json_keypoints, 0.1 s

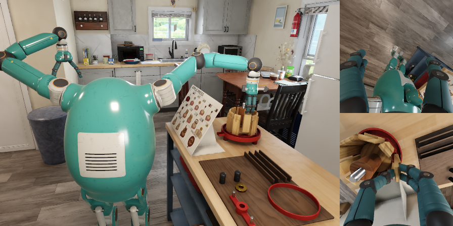R 126 -677 208, -1 0 -100, -100 8 1, 4, tips 0 -9 145, 12 11 146, -12 11 146. L 323 324 339, 0 0 -100, 64 -77 0, 126, tips 0 75 145, 12 -74 147, -12 -74 147. Base. Camera -942 -246 605, 93 -2 -36, -2 -100 1
{"right": {"points": [126.8, -677.1, 327.7, 137.8, -678.2, 207.6, 114.3, -676.3, 207.8], "thumb": [0.0, -9.5, 144.9], "index": [11.5, 11.0, 146.3], "middle": [-11.5, 11.4, 146.0]}, "left": {"points": [322.7, 324.1, 458.5, 369.5, 267.4, 338.8, 276.1, 379.7, 338.3], "thumb": [0.0, 75.1, 145.4], "index": [11.5, -74.0, 146.6], "middle": [-11.5, -74.0, 146.6]}, "base": [0.0, 0.0, 0.000]}

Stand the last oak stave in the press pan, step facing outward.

{"right": {"points": [136.9, -677.8, 315.5, 144.8, -679.0, 195.4, 124.9, -677.1, 195.7], "thumb": [0.0, 18.0, 128.4], "index": [11.5, -11.7, 135.6], "middle": [-11.5, -9.5, 135.2]}, "left": {"points": [322.8, 324.1, 458.2, 369.6, 267.4, 338.5, 276.2, 379.7, 338.0]}}
